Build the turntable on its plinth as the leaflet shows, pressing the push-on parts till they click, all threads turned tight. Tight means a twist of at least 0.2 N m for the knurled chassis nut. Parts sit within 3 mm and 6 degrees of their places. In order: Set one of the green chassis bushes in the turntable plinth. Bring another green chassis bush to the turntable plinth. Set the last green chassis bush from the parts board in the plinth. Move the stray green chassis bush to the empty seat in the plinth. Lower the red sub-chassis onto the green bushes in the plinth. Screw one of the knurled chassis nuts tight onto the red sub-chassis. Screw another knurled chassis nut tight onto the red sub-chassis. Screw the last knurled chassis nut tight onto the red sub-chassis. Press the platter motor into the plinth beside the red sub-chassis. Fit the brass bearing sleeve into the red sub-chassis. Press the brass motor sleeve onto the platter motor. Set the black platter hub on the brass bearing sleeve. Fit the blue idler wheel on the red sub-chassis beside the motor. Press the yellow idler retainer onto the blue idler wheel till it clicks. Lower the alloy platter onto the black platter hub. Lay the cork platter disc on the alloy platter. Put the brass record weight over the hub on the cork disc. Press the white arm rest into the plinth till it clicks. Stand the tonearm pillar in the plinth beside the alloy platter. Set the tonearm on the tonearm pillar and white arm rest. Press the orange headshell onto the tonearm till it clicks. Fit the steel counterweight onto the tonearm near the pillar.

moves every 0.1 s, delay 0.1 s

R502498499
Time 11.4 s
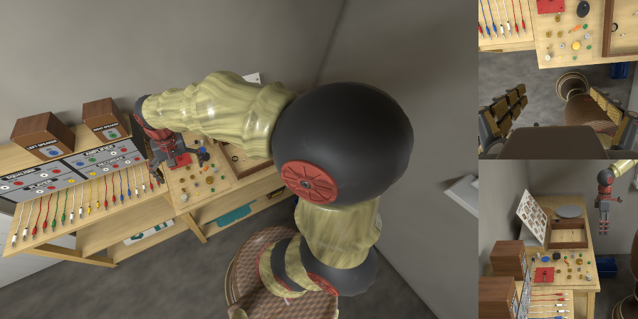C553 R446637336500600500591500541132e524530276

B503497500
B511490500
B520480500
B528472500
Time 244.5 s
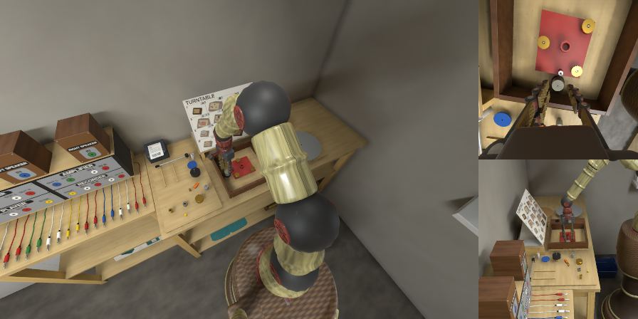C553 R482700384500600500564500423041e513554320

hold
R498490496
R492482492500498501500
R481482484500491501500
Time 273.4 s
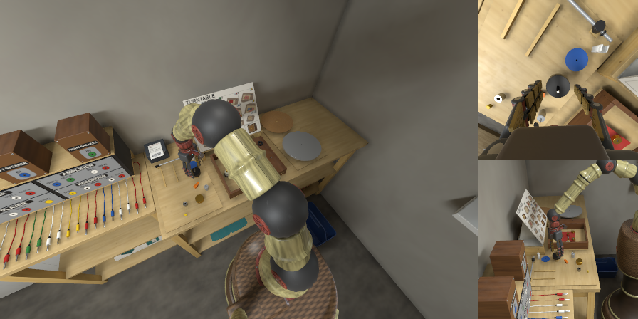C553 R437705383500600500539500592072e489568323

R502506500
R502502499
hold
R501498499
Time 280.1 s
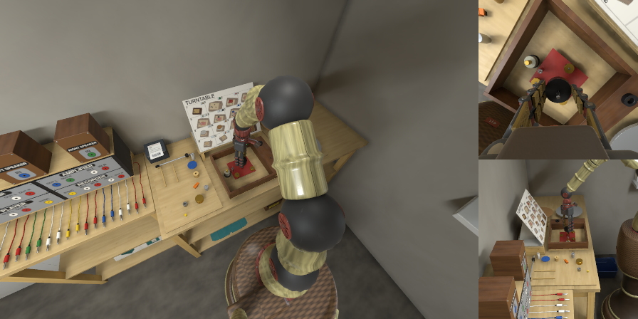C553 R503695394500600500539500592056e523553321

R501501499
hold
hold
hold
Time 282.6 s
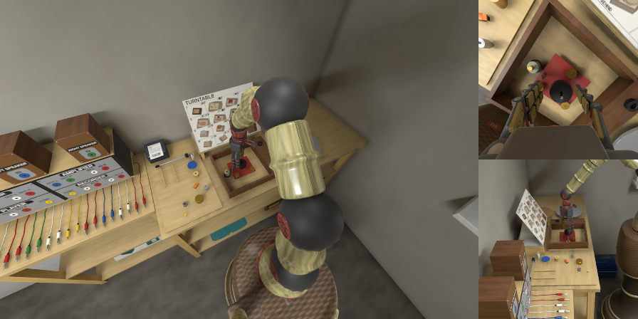C553 R493695394500600501539500592072e517554322

R449500499
R450501497
R451501497500501501500
R451501498
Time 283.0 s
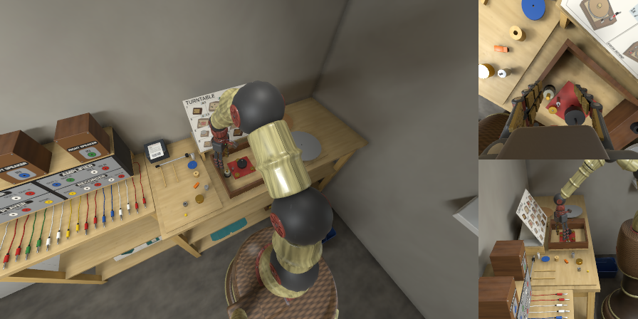C553 R472696393501600500539500592072e507558323

R451502498
R451502499
R451501499
R451501500
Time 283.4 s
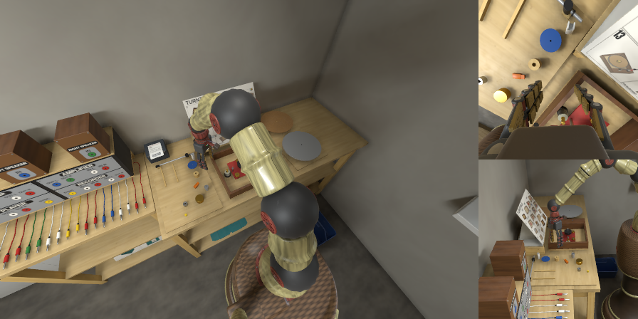C553 R450697393501600500540500592072e496564325

R453502504
R456502512500501501500
R469508517
R487518518
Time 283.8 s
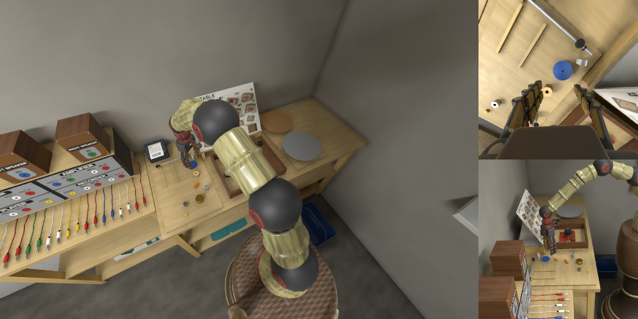C553 R429698396501600500541500591072e485573329

R501522513
R504517506
R503510500
R502506498
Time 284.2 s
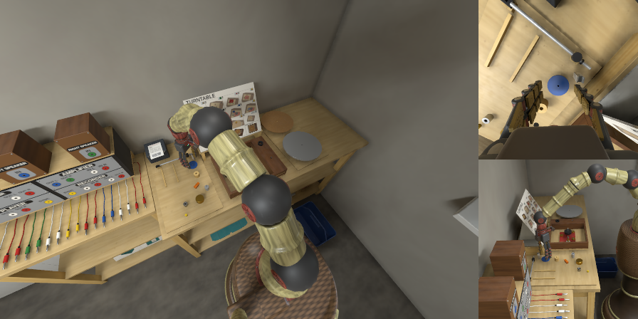C554 R428707400500600500541500591072e484579332

R501503499
R501501500
hold
hold
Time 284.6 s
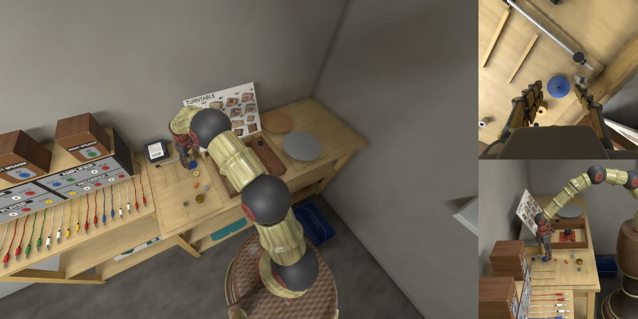C553 R428709400500600500541500591072e483580333

hold
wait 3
R502499500
hold
hold
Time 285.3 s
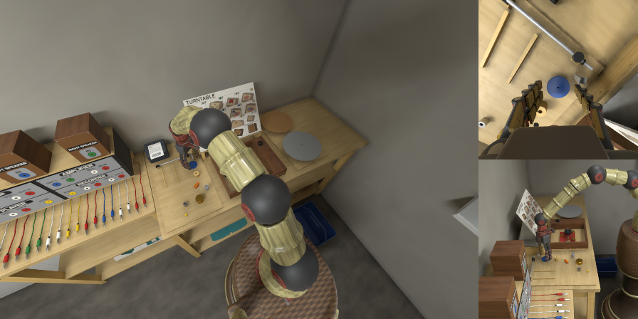C553 R428709400500600500541500591072e483580333

hold
R503503499
R504508498
R503509498
R502505499
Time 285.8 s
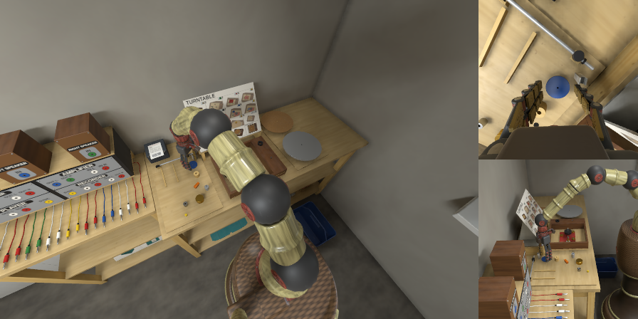C553 R429712400500600500541500591072e483582334

R501502499
hold
hold
R502498500
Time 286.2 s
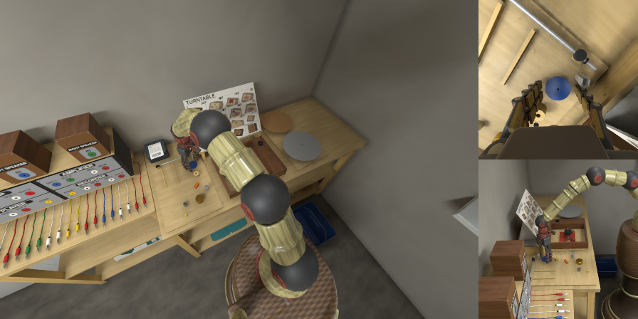C553 R429713400500600500541500591072e483582334

hold
hold
R501498499500500500476
hold
hold
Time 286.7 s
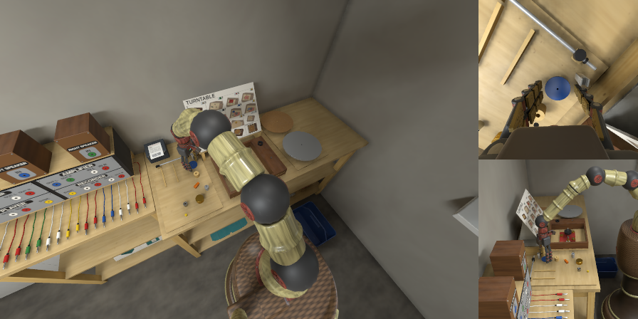C553 R429713400500600500541500591072e483582334

hold
hold
hold
hold
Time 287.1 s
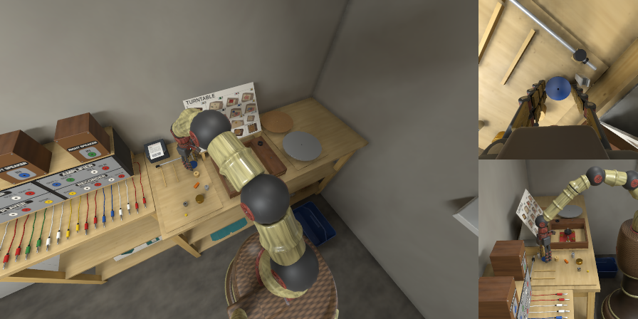C553 R429713400500600500541500591056e483582334

hold
hold
hold
R501498500500500500490
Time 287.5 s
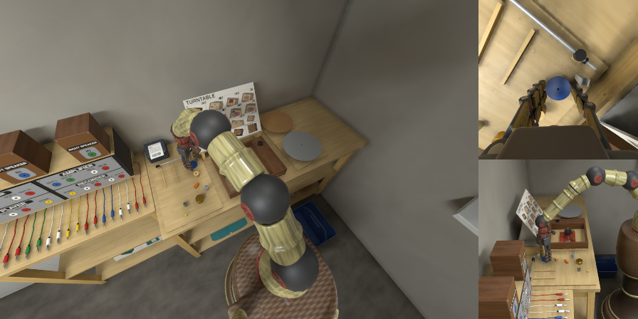C553 R429713400500600500541500591056e483582334

hold
hold
hold
hold
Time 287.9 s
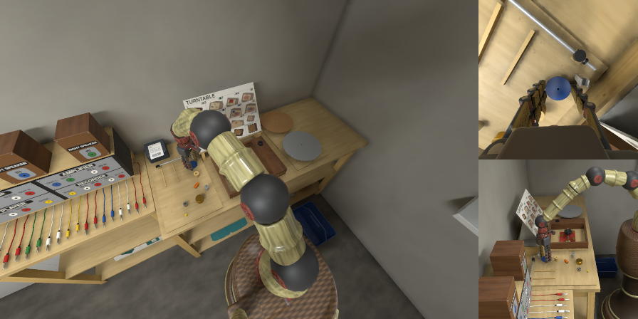C553 R429713400500600500541500591056e483582334

hold
R501488499
R501478497
R502469488500498500500
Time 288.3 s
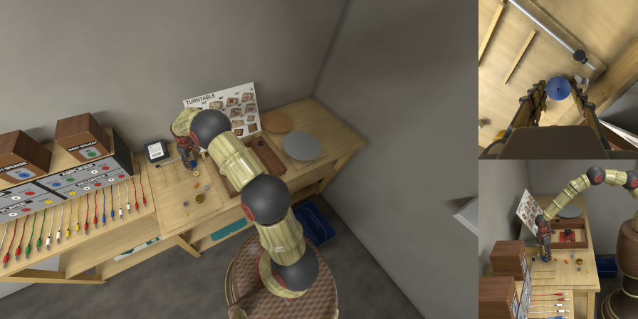C554 R429709400500600500541500591055e484580332

R507467478500496500500
R522473478500494500500
R539482484500494500500
R549488490499494500500
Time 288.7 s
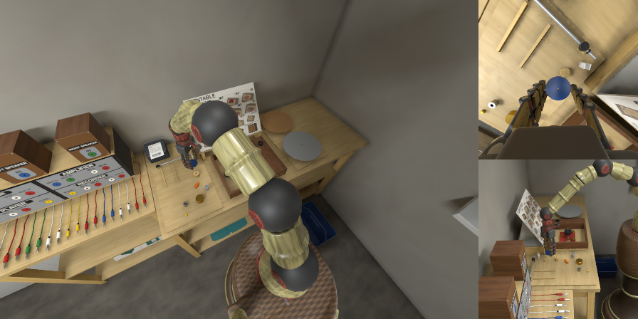C553 R438699392500600501533499594055e491567325

R551488494499495499500
R550488495499495499500
R550489495500495499500
R550489495500495499500
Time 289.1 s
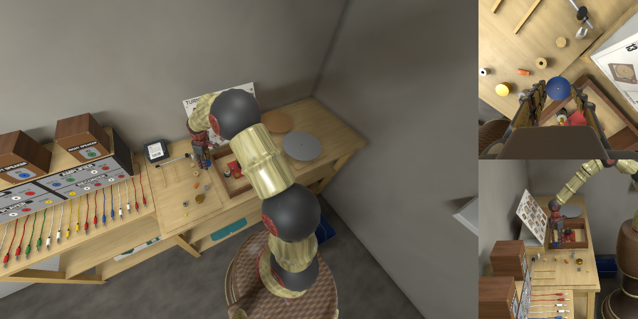C553 R458694390499600501526500597055e503558321

R551489495500495499500
R551489496500495499500
R549491496499495499500
R544496497499496499500
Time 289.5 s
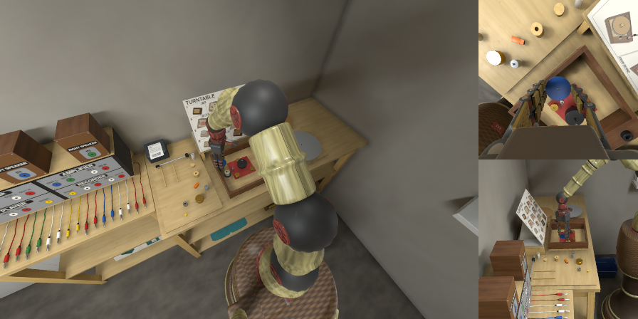C553 R480691388500600500518500598055e514552317

R537501497500497499500
R524506498
R511508499
R503507500500500500500
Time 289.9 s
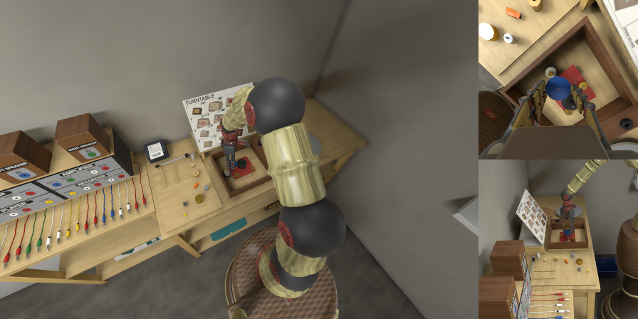C553 R490693388500600500515500599055e518551317

R500504499
R501502499
hold
R501499499
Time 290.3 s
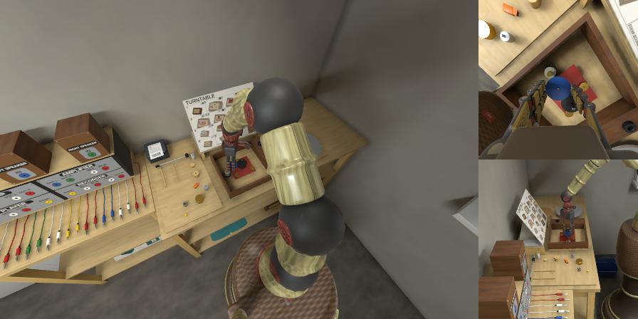C553 R490695388500600500515500599055e518552318

hold
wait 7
R501503499
R501508499
R501509499
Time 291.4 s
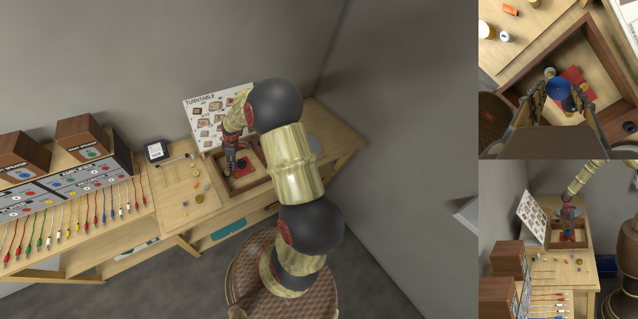C553 R490696388500600500515500599055e517553319

R501506500
R501504499
R501503499
R501501499
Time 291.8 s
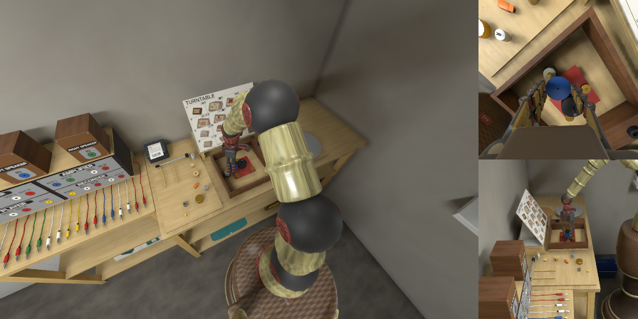C553 R490700388500600500515500599055e517554320

hold
hold
R501502499
R501506499
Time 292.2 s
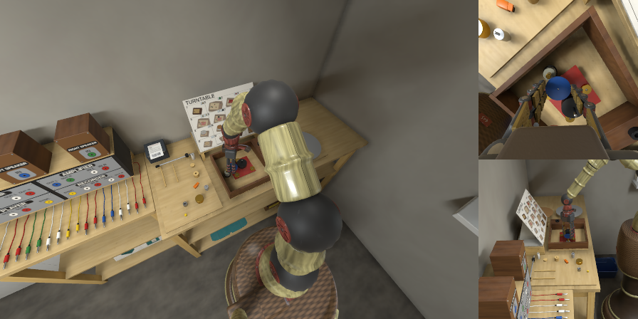C553 R490701388500600500515500599055e517555321

hold
hold
R501499499
hold
R501499499500500500511
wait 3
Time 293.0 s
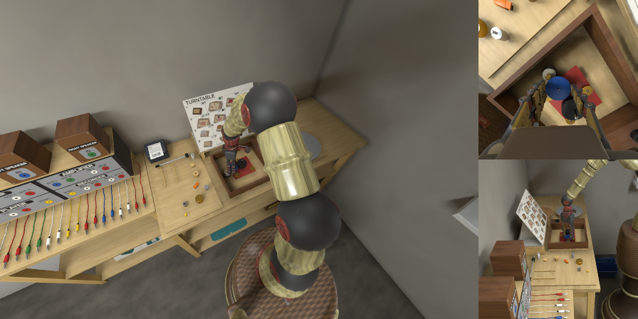C553 R490702388500600500515500599055e516556322

hold
hold
hold
hold
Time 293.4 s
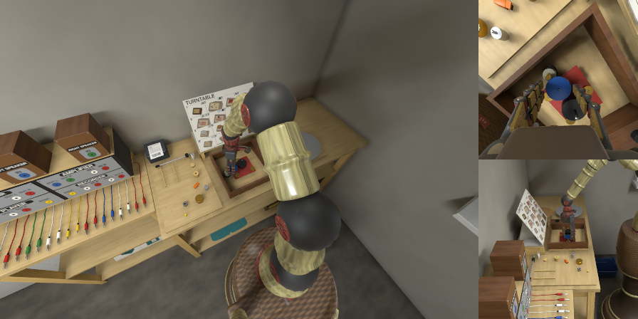C553 R490702388500600500515500599067e516556322

hold
R501494500
R501490500
R501489499
R501490499
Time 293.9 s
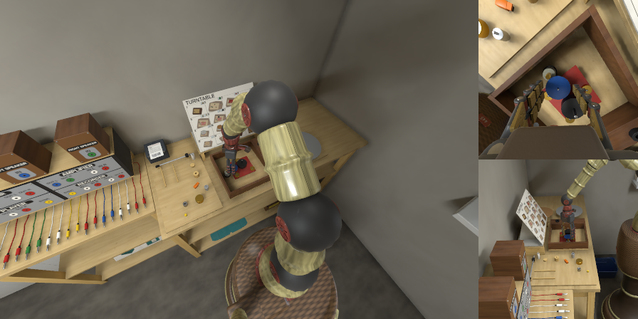C553 R490700388500600500515500599067e517554320

hold
R501497499
hold
hold
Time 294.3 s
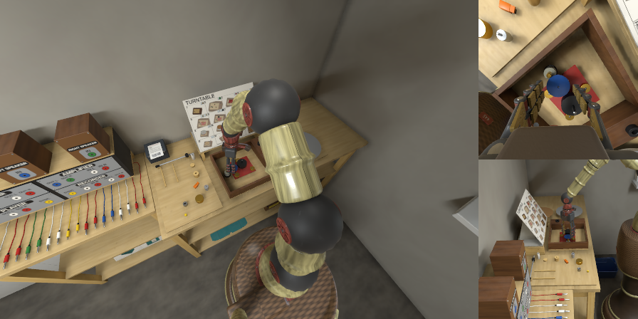C553 R490698388500600500515500599067e517554320

R497490495500500500461
R491482489
R479484477
R469493465500499500500
